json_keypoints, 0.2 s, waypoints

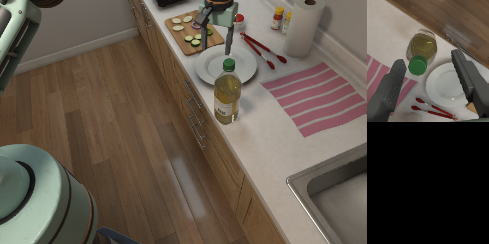R 572 -379 343, -14 0 -99, 2 100 0, 56. Camera 18 -566 821, 50 30 -81, 39 -92 -9
{"arm": {"points": [588.7, -379.3, 461.5, 571.4, -417.2, 342.7, 573.2, -340.9, 342.5]}}

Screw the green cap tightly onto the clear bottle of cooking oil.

{"arm": {"points": [588.1, -378.9, 461.5, 570.6, -417.0, 342.7, 572.2, -340.6, 342.5]}}
